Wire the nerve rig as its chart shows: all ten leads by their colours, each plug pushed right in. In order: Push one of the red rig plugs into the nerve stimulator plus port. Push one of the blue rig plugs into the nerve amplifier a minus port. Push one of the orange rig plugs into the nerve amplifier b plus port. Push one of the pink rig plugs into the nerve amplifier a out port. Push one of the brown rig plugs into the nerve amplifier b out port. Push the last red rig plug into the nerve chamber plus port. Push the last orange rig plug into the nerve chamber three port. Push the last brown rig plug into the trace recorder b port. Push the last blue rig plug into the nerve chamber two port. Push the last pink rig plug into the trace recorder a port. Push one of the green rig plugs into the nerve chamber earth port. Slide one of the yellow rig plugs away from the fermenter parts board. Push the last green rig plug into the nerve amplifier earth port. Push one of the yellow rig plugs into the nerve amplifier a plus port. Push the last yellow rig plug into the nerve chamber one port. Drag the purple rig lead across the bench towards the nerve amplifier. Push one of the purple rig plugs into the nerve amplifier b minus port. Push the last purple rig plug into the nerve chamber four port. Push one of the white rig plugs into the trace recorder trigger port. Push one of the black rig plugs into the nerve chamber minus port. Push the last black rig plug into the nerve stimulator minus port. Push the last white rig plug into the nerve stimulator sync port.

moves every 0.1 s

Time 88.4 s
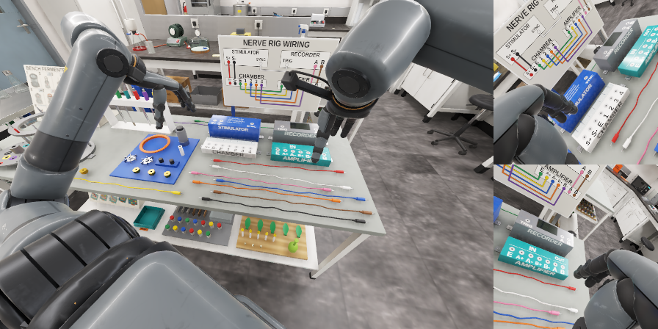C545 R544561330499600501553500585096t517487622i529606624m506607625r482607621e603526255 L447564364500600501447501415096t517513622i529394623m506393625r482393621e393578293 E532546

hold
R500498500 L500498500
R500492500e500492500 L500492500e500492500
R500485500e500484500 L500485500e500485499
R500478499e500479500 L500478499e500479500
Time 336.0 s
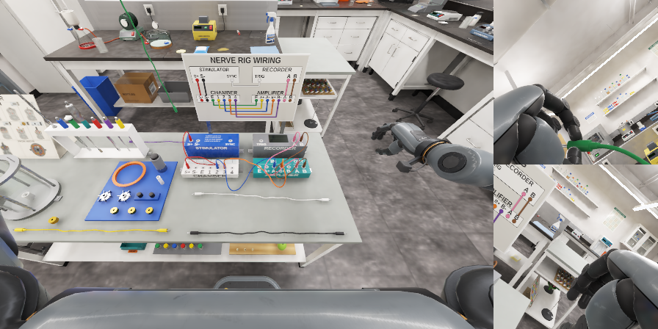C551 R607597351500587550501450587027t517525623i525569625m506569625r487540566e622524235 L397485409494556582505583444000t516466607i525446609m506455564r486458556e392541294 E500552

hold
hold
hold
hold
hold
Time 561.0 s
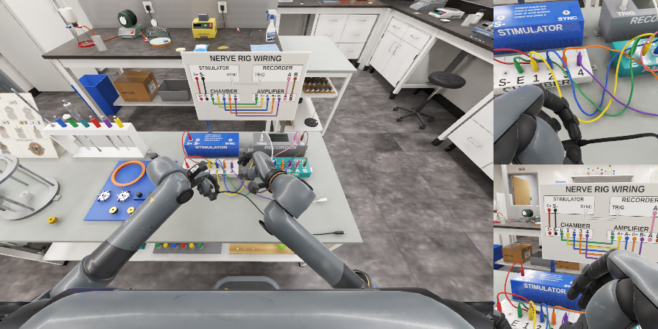C552 R496612334439574528510472596027t516525624i526569625m506568625r487540566e581620237 L473638326555578469512456411000t516464607i525444609m506455563r486457557e403612241 E500552

R497504506 L517489525493505485500
R493508510 L517489524493504485500
R488513506 L513492519494503487500
R484516500 L509494514496502491500
R485515495 L505496506499501495500
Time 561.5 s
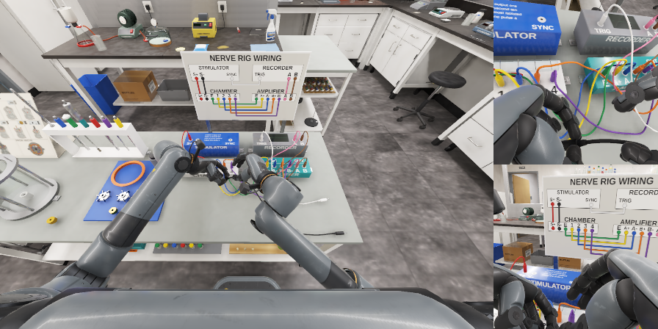C552 R490618336439574528509472596027t516525624i526569625m506568625r487540566e577621238 L480633336568560458496446416000t516464607i525444609m506455563r486457557e409613254 E500552

R489512493
R495507495 L500500500500500500500
hold
R500500500
hold
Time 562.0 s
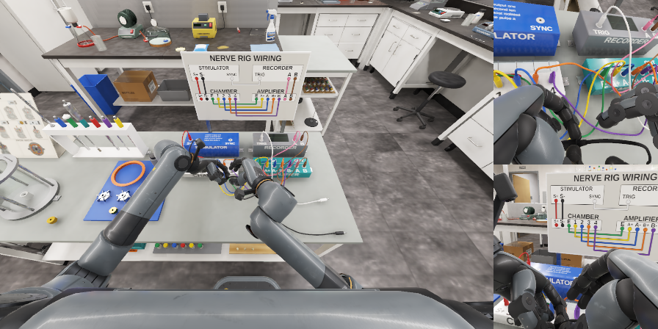C552 R488621335439574528510472596027t516525624i526569625m506568625r487540566e574622236 L480633336568559457495446416000t516464607i525444609m506455563r486457557e409613255 E500552

hold
R494508501498498499500
R488516503497497499500
R487517503498498499500
R490513501
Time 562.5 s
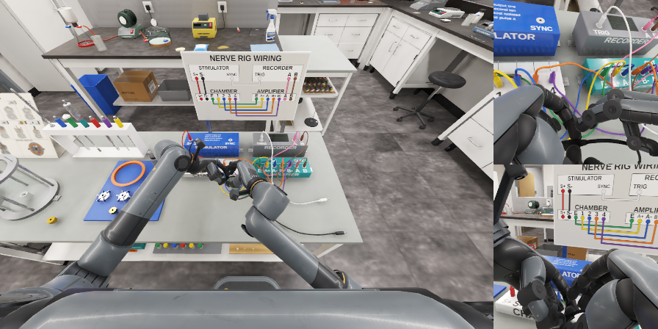C552 R484627335439576524506475597027t516525624i526569625m506568625r487540566e573622238 L480633336568559458495446416000t516464607i525444609m506455563r486457557e409613254 E500552

R495506500
R498502499r500500501
hold
hold
hold
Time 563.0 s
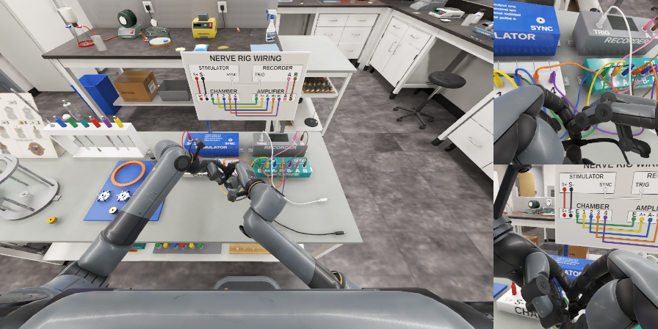C552 R483628335439576524506475597027t516525624i526569625m506569625r487540567e571623238 L480633336568559458495446416000t516464607i525444609m506455563r486457557e409613255 E500552

R500500500
Rt500506500i499494500m500495500
hold
Rt500506500i499494500m500494500
Rt501507499i499494499m500493499
Rt501508499i499494500m500493499
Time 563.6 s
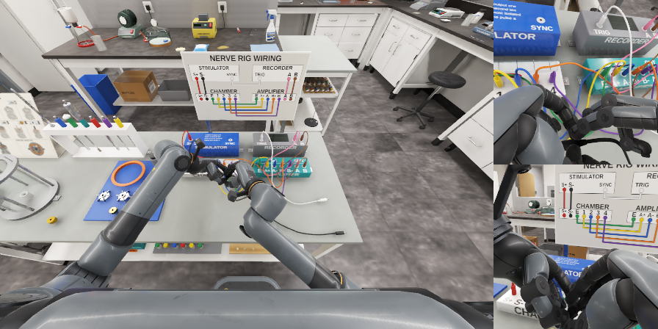C552 R483628335439576524506475597018t516529624i525561625m506566626r487540567e572623238 L480633336568559457495445416000t516464607i525444609m506455563r486457557e409613255 E500552

Rt501508499i499495500m500492499 Lt503493497i499510493
Rt501508499i500495500m500492499
Rt501509499i499494500m500491498
Rt501510499i499494500m500490498
Rt501510499i499494500m500490498
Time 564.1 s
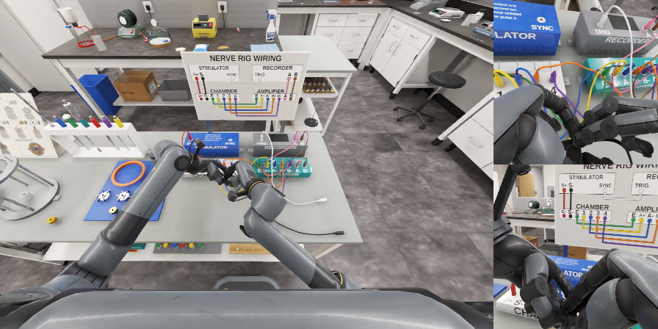C552 R483627335439576524507474596011t515531625i524553625m506563627r487540567e572623238 L480633336568559457495445416000t517464607i525444609m506455563r486457557e409613255 E500552

Rt501512499i499494499m500489498
Rt502513498m500488497
Rt502515498m500488497
Rm500487497
Ri500501500m500489496
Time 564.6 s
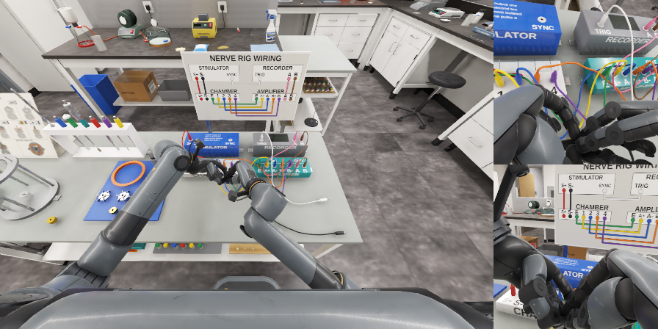C552 R484627335439576524506474596000t514539625i524549624m506554627r487540567e572623238 L480633336568559457495445416000t516464607i525444609m506455563r486457557e409613255 E500552

Rt503515496i500496499m500492496r500500499
Rt505526490i499490496m500487492r500500497
Rt507535484i499484493m500483490
Rt506530486i499487494m500486492r500500497
Rt505524490i499489495m500492496r500500497
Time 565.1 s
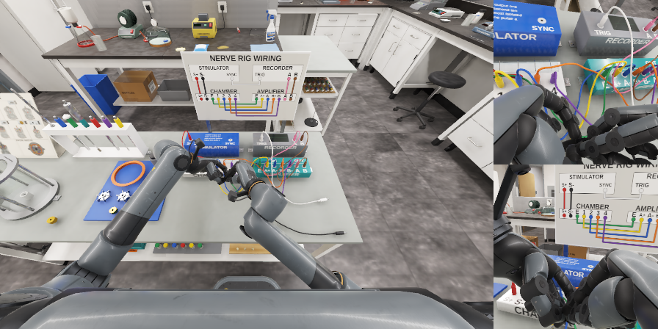C552 R483627335439576524506475597000t514545624i523547624m506548623r487540564e572623237 L480633336568559458495446416000t516464606i525443608m506455563r486457557e409613255 E500552

Rt504519493i499492497m500495497r500500497
Rt504514495i500495498m500497498r500500497
Rt503509498i500497499m500499500r500501499
Rt503509497m500498499
Rr500500502
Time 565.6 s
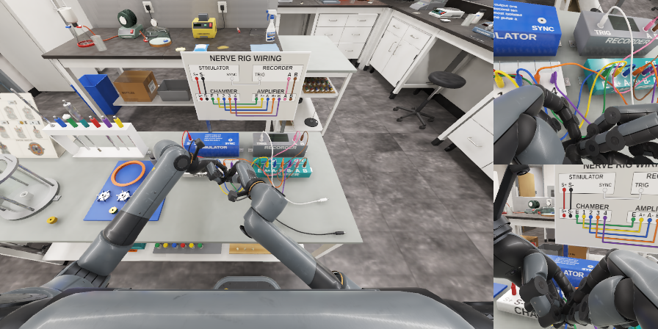C552 R483627335439576524506475597000t515543624i524548624m506549624r487541561e572623237 L480633336568559458495446416000t516464606i525443608m506455563r486457557e409613255 E500552

Rm500497499
hold
Rt503510497r500500501
hold
Lt504494499i499511493
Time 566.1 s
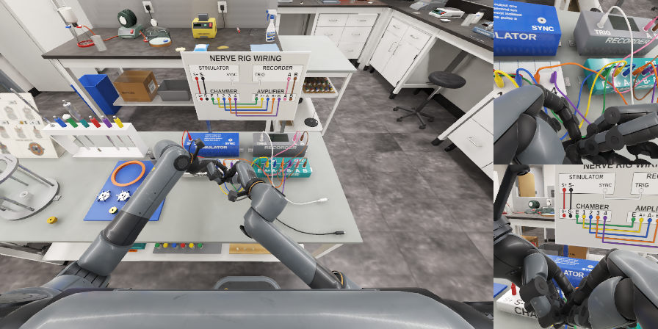C552 R483627335439576524506475597000t514542624i524548624m506549624r487541563e572623238 L480633336568559458495446416000t516464607i525443608m506455563r486457557e409613255 E500552

Rt503505498i500501500m500502499r500500501
Rt502493500i501512502m500512501r500500502
Rt503485500i502520501m500520502r500500503
Rt503483500m500518501r500500503
Rt503485500i502517500m500512500
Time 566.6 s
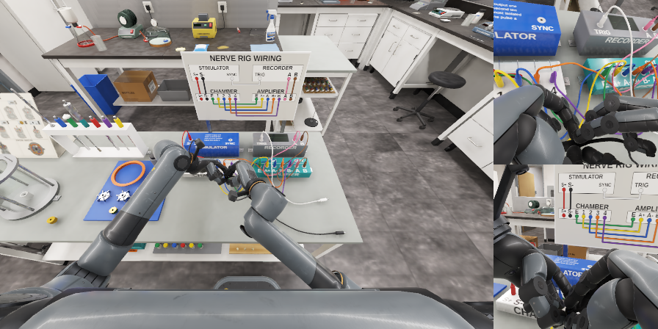C552 R484627335439576524507475597008t515536623i524558626m506563625r487541565e572623238 L480633336568559457495445416000t516465608i525444608m506455563r486457557e409613254 E500552

Rt503487500i501507499m500504499 Lt504491496
Rt503491500m500500499
Rt501498500m500499500
Rt499502500
Rr500499500
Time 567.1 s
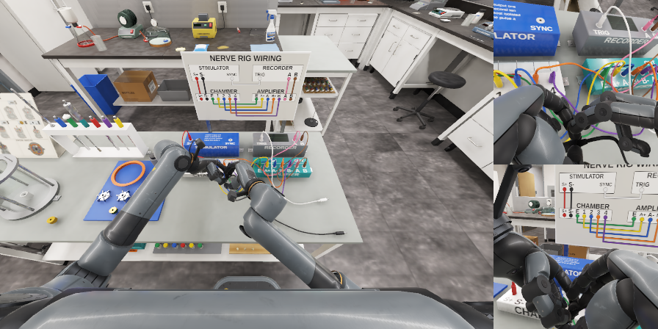C552 R483628335439576524506475597030t517523623i526569624m506569624r487541567e571623238 L480633336568559458495446416000t517465608i525444608m506455563r486457557e409613255 E500552

Rm500499500
hold
Rm500499500
hold
R501499500m500499500r500500501
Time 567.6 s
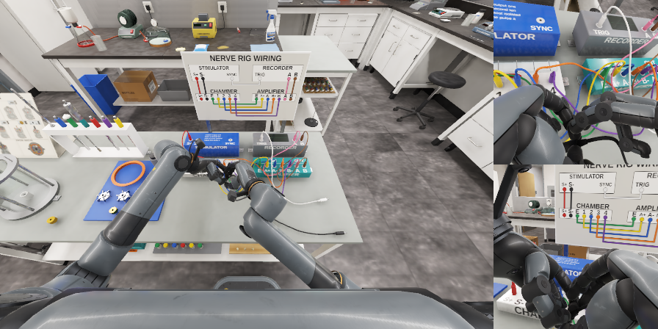C552 R483628335439576524506475597028t517524623i526569624m506569625r487540566e571623238 L480633336568559458495446416000t517465608i525444608m506455563r486457557e409613255 E500552

hold
R501499500r500501501
R502497500r500501500
R505494500 L497502497502500503500
R506493500 L493504494504500507500
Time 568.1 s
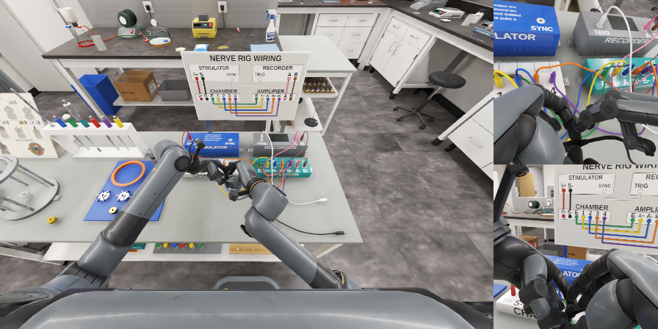C552 R484626335439576524506475597028t517524623i526569624m506568625r487541567e572622238 L480633335567561458496447416000t517465608i525445608m506455563r486457557e409613254 E500552

R507492499 L489507491506499510500
R507491499e509498504 L487509488508498513500
R507492499e509497504 L485510487508498515500
R507492500e506498502 L485510487508499515500
R507492500 L485510487509499515500
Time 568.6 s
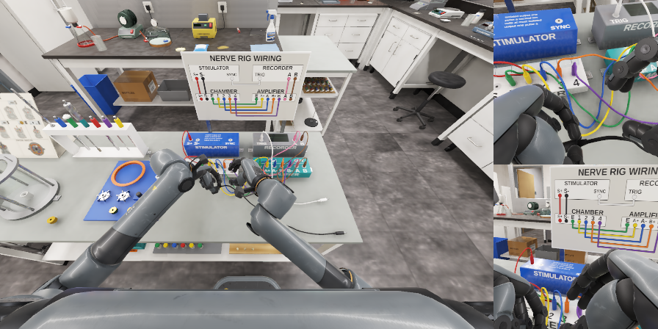C552 R488622335439576524506475597028t517525623i526569624m506568625r487541567e576621239 L472639330551580469510459409000t517465608i525444608m506455563r486457557e403611246 E500552

R507492500 L486511487509499515500
R507492502 L486511488509499515500
R507493505 L485511490508499515500
R506494506 L485511495508499515500
R505494506 L485513500509499515500
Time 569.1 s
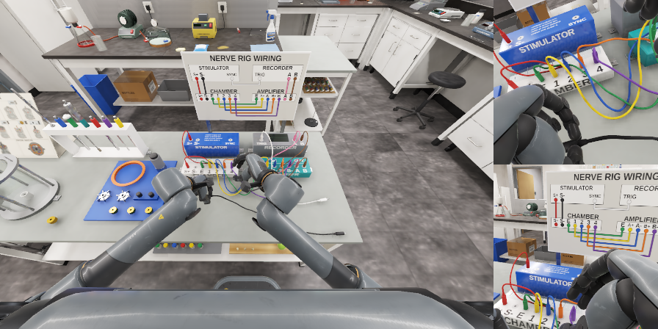C552 R492618337439576524506475597028t517525623i526569624m506568625r487541567e579621241 L463645325526595485520479404000t517465608i525444608m506455563r486457557e399609239 E500552

R506493504 L486516500509499515500
R506493500 L486518496509498515500
R506493496 L488523485507499513500
R505494493 L491529476505499510500e496495478
R504496493 L495529479504499505500e498497482
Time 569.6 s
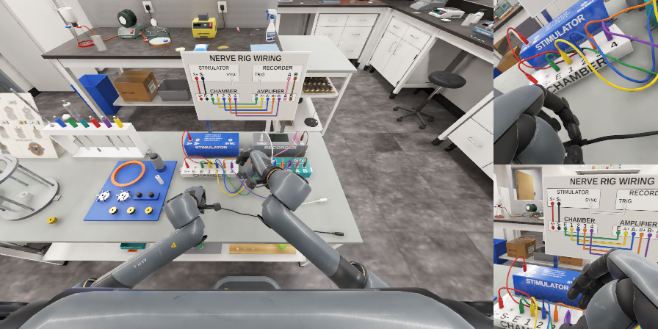C552 R494615337439576524506475597028t517525623i526569624m506568625r487541567e581620241 L456655322504600498525497403000t517465608i525444608m506455563r486457557e398608231 E500552

R503496495 L499525488e501500489
R501498498499500500500 L500515496500500500500
L500505500
R500500501
hold
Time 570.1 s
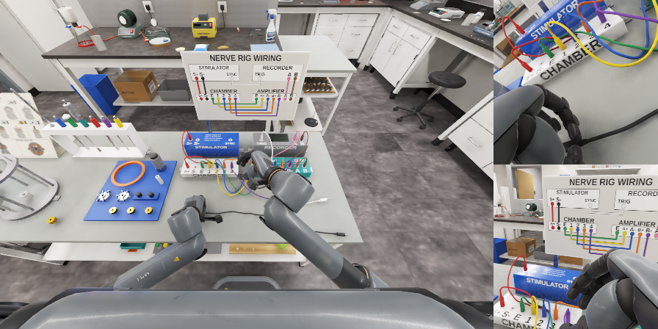C552 R495613335439576523506476597028t517525623i526569624m506568625r487541567e581619240 L455663317501600500525500403000t517465608i525444608m506455563r486457557e398607228 E500552

L500500499
L500502500
R500500500 L500504500
L500505500
L500506500
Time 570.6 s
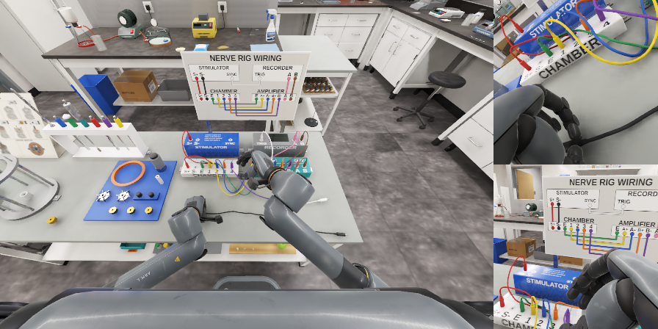C552 R495613335439576523506476597028t517525623i526569624m506568625r487541567e581619240 L455664317501600500525500403000t517465608i525444608m506455563r486457557e398608228 E500552

L500506500
L501506500
L500500500
hold
hold
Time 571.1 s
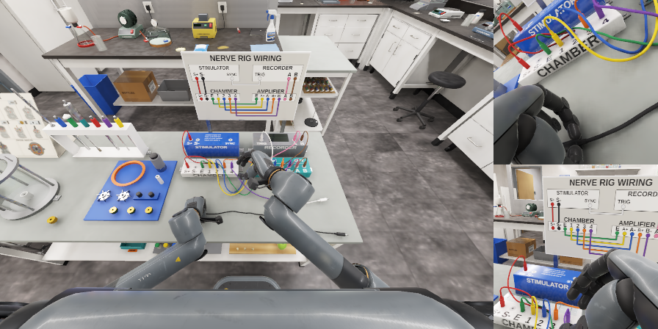C552 R495613335439576523506476597028t517525623i526569624m506568625r487541567e581619240 L455666317501600500525500403000t517465607i525444608m506455563r486457557e398608228 E500552

hold
hold
hold
L501499500t502493498i499507496
L500499500t501498499i500503498
Lt500501500i500499500
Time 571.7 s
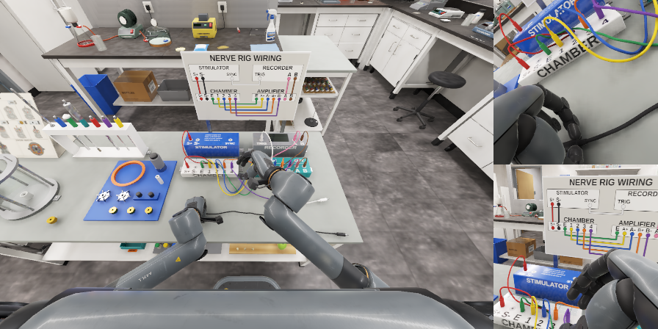C552 R495613335439576523506476597028t517525623i526569624m506568625r487541567e581619240 L455666317501600500525500403000t517466608i525444608m506455563r486457557e398608228 E500552

Lt500501500i500499500
Lt500502500i500498500
L499500500t500502500i500498500
L496500500t500505500i500494500m500500502r500501501
L494500501m500501506r500501505
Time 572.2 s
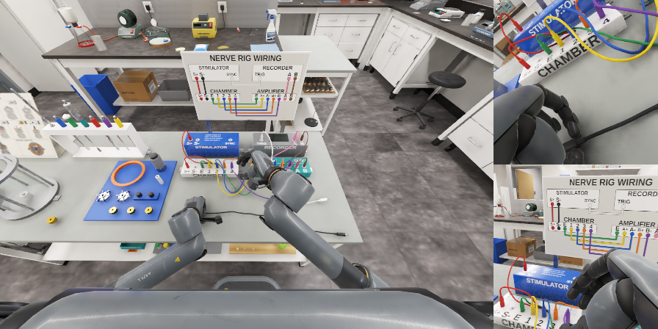C552 R495613335439576523506476597028t517525623i526569624m506568625r487541567e581619240 L454666317501600500525500403004t517468608i525441608m506455563r486457557e398607228 E500552

L492500501t500502500m500500506r500503507
L491500501m500500506r500502507
Lm500500505r500501505
Lm500501505
hold
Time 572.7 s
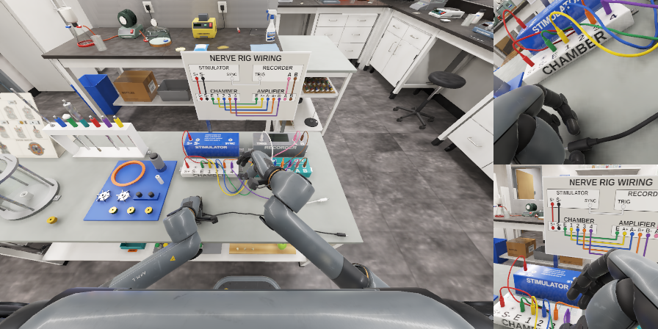C552 R495613335439576523506476597028t517525623i526569624m506568625r487541567e581620240 L451666318501600500525500403008t517471608i525437608m506456573r487460566e396606227 E500552

Lr500500501
hold
hold
hold
hold
L500502500
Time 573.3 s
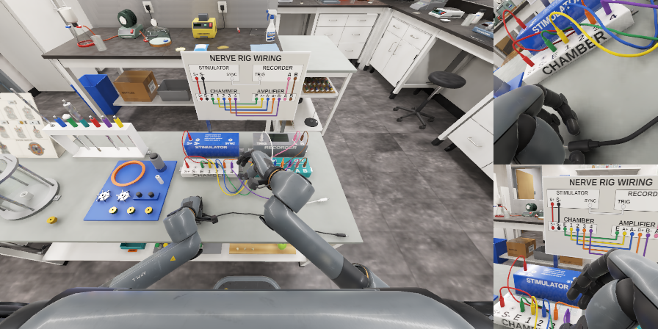C552 R495613335439576523506476597028t517525623i526569624m506568625r487541567e581620240 L451666318501600500525500403008t517471608i525437608m506456574r487460567e396606227 E500552

L500504500
L500500500
hold
hold
hold
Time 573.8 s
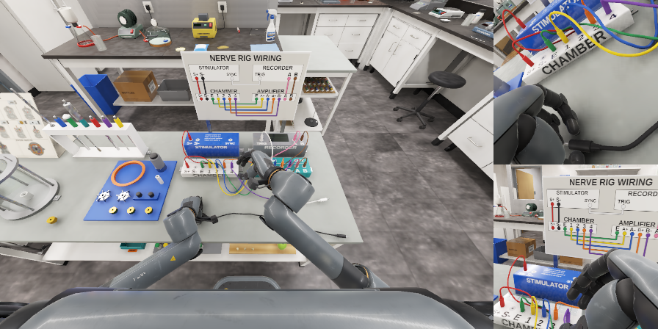C552 R495613335439576523506476597028t517525623i526569624m506568625r487541567e581619240 L451666318501600500525500403008t517471608i525437608m506456574r487460567e397606227 E500552

hold
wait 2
Lt500496500i499504501
hold
Lt500496500i499505500
Lt500497500i499505500
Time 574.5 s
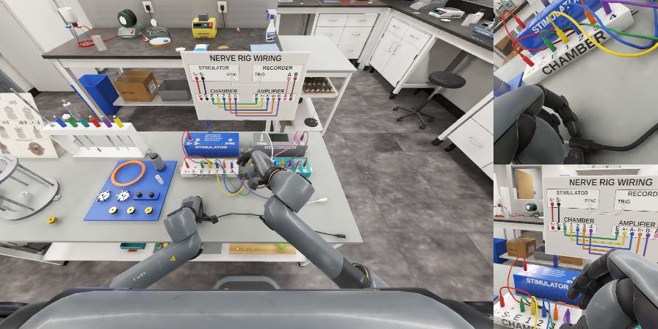C552 R495613335439576523506476597028t517525623i526569624m506568625r487541567e581620240 L451666318501600500525500403003t517468608i525441609m506456574r487460567e397606227 E500552

Lt500502500i500501500
L500501499t501500499i500502499r500500499
Lt501497498i500503497m500500497r500500497
L500501500t501496498
L500501500t501495498i500505498m500500497r500500497
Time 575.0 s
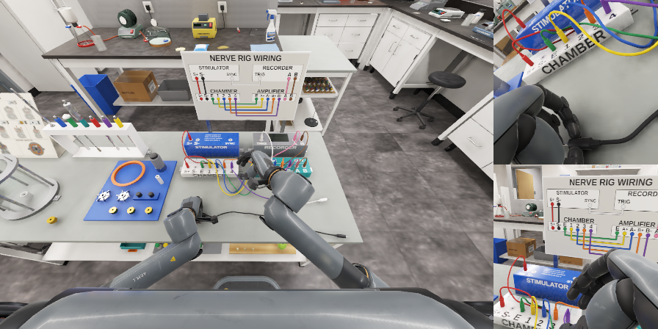C552 R495613335439576523506476597028t517525623i526569624m506568625r487541567e581620240 L451666318501600500525500403001t517467607i525443608m506456572r487460564e397606227 E500552

L500501500m500500497r500500497
L500501500m500500497r500500497
L500502500m500500497r500500497
Lt501495499m500500497r500500497
Lm500500497
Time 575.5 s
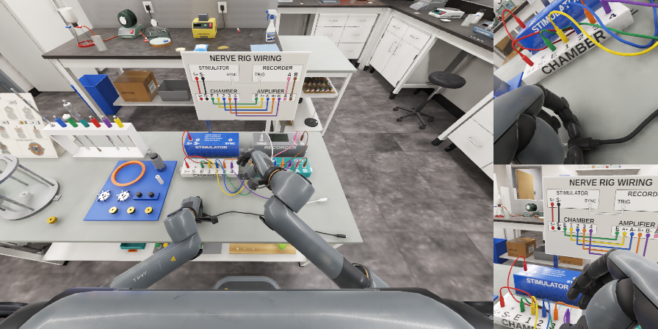C552 R495613335439576523506475597028t517525623i526569624m506568625r487541567e581620240 L451666318501600501525500403000t517467607i525444608m506456568r487460560e397606227 E500552

L500501500m500500497r500499498
hold
Lm500499498r500499499
hold
Lt500496499r500499499
L500495500t501492497i500507497
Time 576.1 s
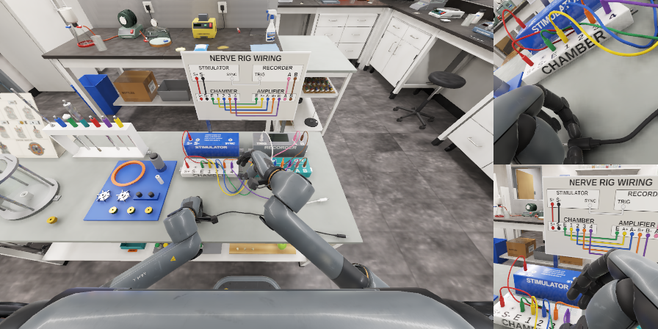C552 R495613335439576523506475597028t517525623i526569624m506568625r487541567e581620240 L451666318501600500525500403000t517466607i525444608m506455564r487458557e397606227 E500552

L500484500t501491496i499508496r500499499
L501473509499500499500t501490496i499509496
L504466521497501496500t502490496
L510467524495501492500
L514472517493501488500i499509495e500501523
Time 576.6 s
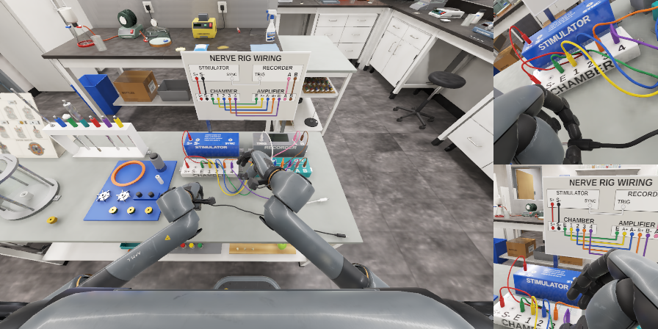C552 R495613335439576523506475597028t517525623i526569624m506568625r487541567e581620240 L454653324507600496525495403000t516465607i525444609m506455564r486457556e396607234 E500552

L517479507491502486500
L517483500491502485500
L517485500491501484500
L517487504491501484500
L518489509491502485500
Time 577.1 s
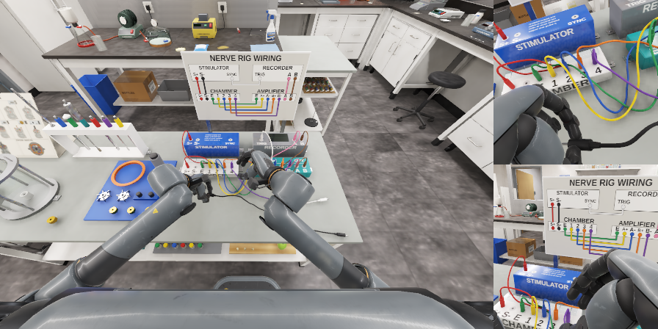C552 R495613335439576523506475597028t517525623i526569624m506568625r487541567e581620240 L465643326537590478516471406000t516465607i525445609m506455564r486457556e398608240 E500552

L518489513491502485500
L518488514491501485500
L517488513491501485500
R498502502 L518488513491501485500
R495505506 L518489513491501485500
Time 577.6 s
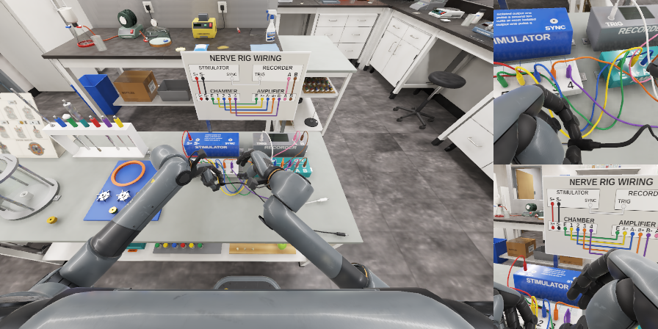C552 R495614336439576523506475597028t517525623i526569624m506568625r487541567e581620241 L476636333559572463503452412000t516465607i525445609m506455564r486457556e403611251 E500552

R491509505501501501500 L516491511492501486500
R487514499502502501500 L512493509494501489500
R486514494502502501500 L506495505497501494500
R488511493502501500500 L502497501
R492507494501501500500
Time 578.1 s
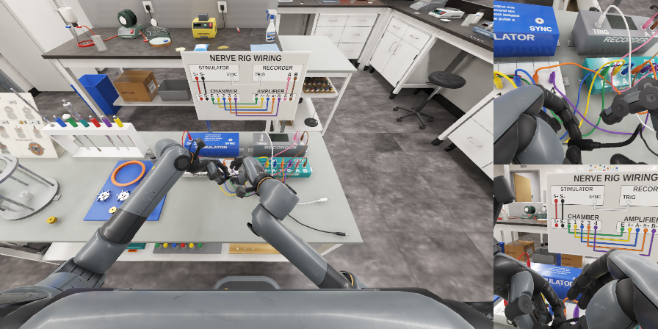C552 R489620335439575527509473596028t517525623i526569624m506568625r487541567e575622237 L480632336567560457495446416000t516465607i525445609m506455564r486457556e407612256 E500552

hold
hold
hold
L500500500
R499501500502501499500
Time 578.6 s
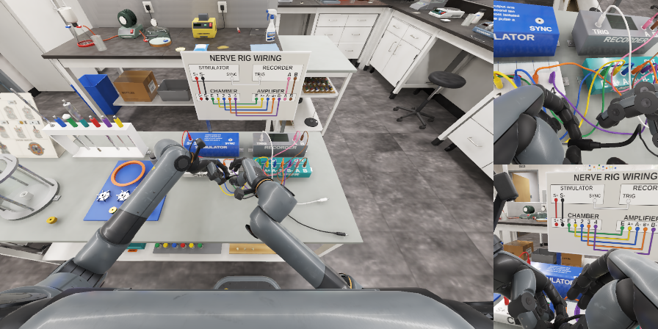C552 R488621334439574527510473596028t517525623i526569624m506568625r487541567e574622236 L480633336567560457495446416000t516465607i525445609m506455564r486457556e407612256 E500552

R493507498506505496500
R488513496508507494500
R486514497506505496500
R489512500502502498500
R495507502
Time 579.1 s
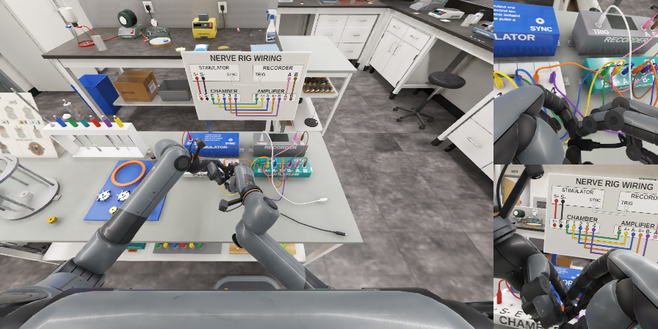C552 R484626334447575538515464592028t517525623i526569624m506568625r487541567e566623230 L480633336567560457495446416000t516465607i525445609m506455564r486457556e408612256 E500552

hold
hold
Rr500499499
hold
hold
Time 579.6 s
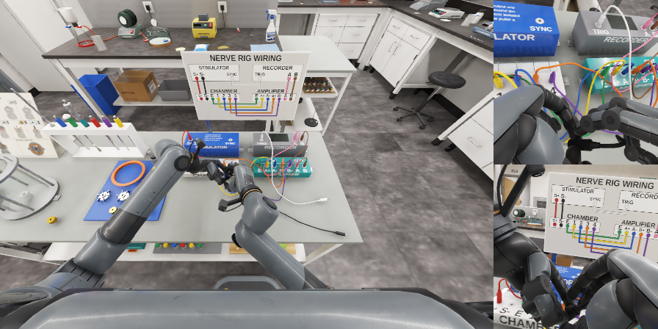C552 R483627334447575538515464592028t517525623i526569624m506568625r487540566e565624230 L480633336567560457495446416000t516465607i525445609m506455564r486457556e407612256 E500552

hold
Rt500502500i500497500m500497500
Rt500504500i500496500m500495500r500500501
Ri500496500m500495500
Rt500503500i500495500m500495500
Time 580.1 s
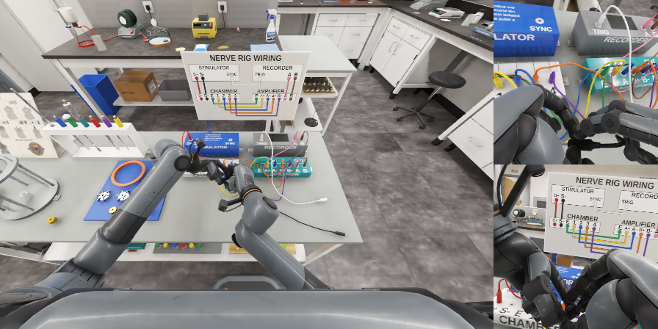C552 R483627334447575538515464592021t517527623i525566625m506564625r487540567e565624230 L480633336567560457495446416000t516465607i525445609m506455564r486457556e407612256 E500552

Rt500503500i500496500m500495500
Rt500503500i500495500m500495500
Rt500504500i500495500m500495500 Lt504491497i499510494
Rt500504500i500495500m500495500
Rt501505500i500495500m500500499
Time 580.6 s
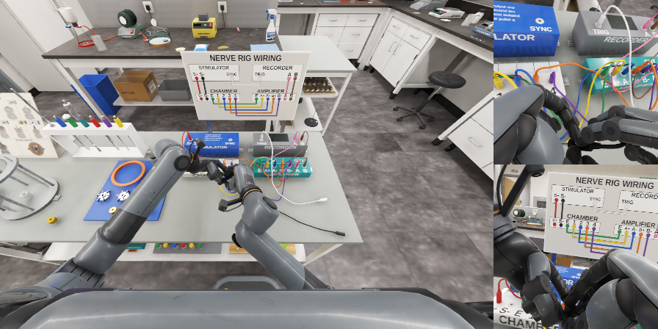C552 R483627334447575538515464592011t516530624i525558625m506558625r487540567e565624230 L480633336567560457495446416000t516465607i525445609m506455564r486457556e407612256 E500552

Rt501506500i500495500m500501499
Rt501506500i500499500
Rt501507500
Rt501509499i500500499
Rt501510499
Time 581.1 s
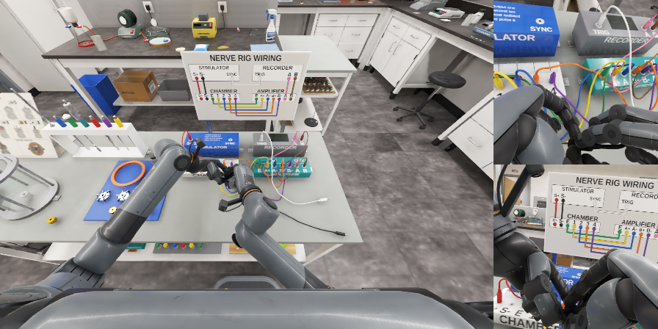C552 R483627334447576538515464592009t516533625i524558625m506559625r487540567e565623230 L480633336567560457495446416000t516465607i525444609m506455564r486457556e407612256 E500552

Rt501510499
Rt501510499
Rt501512499
Rt502512497i500496499m500496499r500501499
Rt504522492i499490497m500491496r500500498
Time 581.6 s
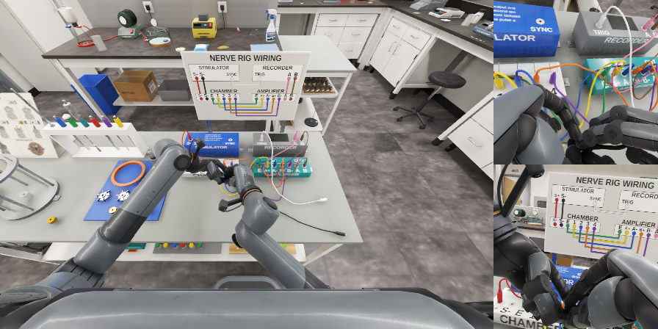C552 R483627334447576538515464592004t515538625i524558625m506560625r487540566e566623230 L480633336567560457495446416000t516464607i525444609m506455564r486457556e407612256 E500552

Rt505531487i499485495m500486494r500500497
Rt506535483i499483493m500484492r500500497
Rr500500497
Rr500500497
Rr500500497
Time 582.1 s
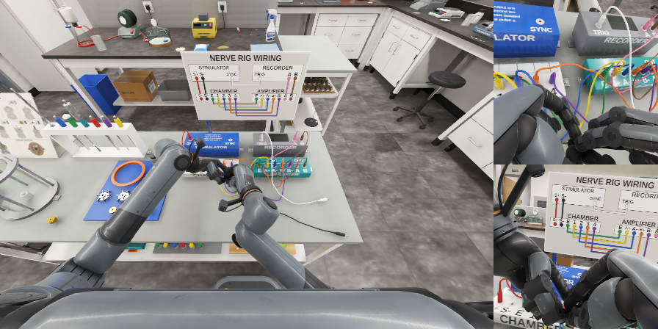C552 R483627334447576538515464592000t514541624i524556625m506559625r487540562e566623230 L480633336567560457495446416000t516464607i525444609m506455564r486457556e407612256 E500552

hold
Rr500500497
hold
L500500500
Rr500501498
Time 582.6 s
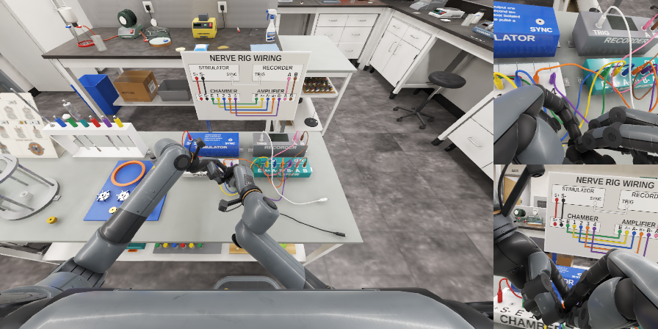C552 R483627334447576538515464592000t514541624i524556625m506559625r487540558e565623230 L480632336567560457495446416000t516464607i525444609m506455564r486457556e407612256 E500552

hold
hold
Rr500502499 L500500500
hold
hold
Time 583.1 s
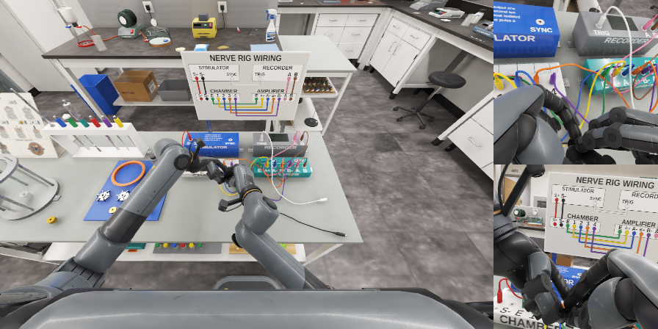C552 R483627334447576538515464592000t514541624i524556625m506559625r486543556e565624230 L480633337567560457495446416000t516465607i525444609m506455564r486457556e407612256 E500552

hold
Lt503493497i499509494
L501500499t502498499i500504498
L501500498t500501500i500499500
Lt500501500i500499500
Lt500502500i500499500
